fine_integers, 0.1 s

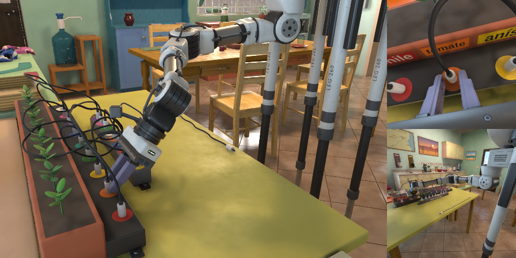R 934 259 61, 66 0 -75, 0 -100 0, 23. Base. Camera 1079 862 434, -46 -80 -38, -87 49 1
93403,25865,6059,-29336,-8,-11144,2270,0,0,0

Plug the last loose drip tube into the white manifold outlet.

92906,25802,6557,-29325,-5,-11157,2870,-2,1,0
